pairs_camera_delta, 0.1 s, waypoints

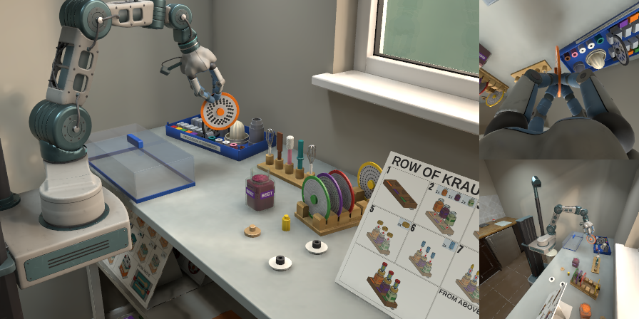R -81 -193 1664, 37 79 50, 46 -62 64, 7, tips 0 -12 157, 13 0 157, 0 14 157, -13 0 157. Base. Camera 701, -1 -92 -39

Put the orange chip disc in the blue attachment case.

position x=-36 y=-23 z=+34 rotation rx=+0.2 ry=-6.4 rz=-4.7 grip=-7 thumb thumb_x=+0 thumb_y=+6 thumb_z=-3 index index_x=-10 index_y=+0 index_z=-5 middle middle_x=+0 middle_y=-10 middle_z=-5 ring ring_x=+9 ring_y=+0 ring_z=-5 | base forward=+0 left=+0 turn_left=+0.0
